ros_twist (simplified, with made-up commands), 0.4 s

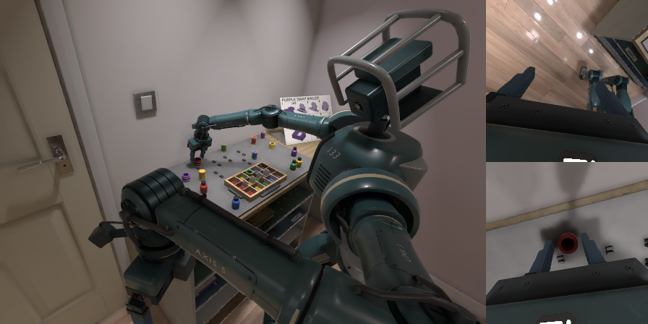R 683 -290 51, 24 -14 -96, -49 -87 0, 50. L 375 450 246, 0 0 -100, 0 -100 0, 110. Base. Camera 221 643 650, 20 -84 -51, -96 -28 8

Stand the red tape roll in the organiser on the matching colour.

right_twist: {linear: {x: 0.000, y: 0.000, z: -0.001}, angular: {x: 0.00, y: 0.00, z: 0.00}}
right_gripper: {position: 0.000}
left_twist: {linear: {x: 0.000, y: 0.000, z: 0.000}, angular: {x: 0.00, y: 0.00, z: 0.00}}
left_gripper: {position: 0.110}
cmd_vel: {linear: {x: 0.000, y: 0.000}, angular: {z: 0.000}}
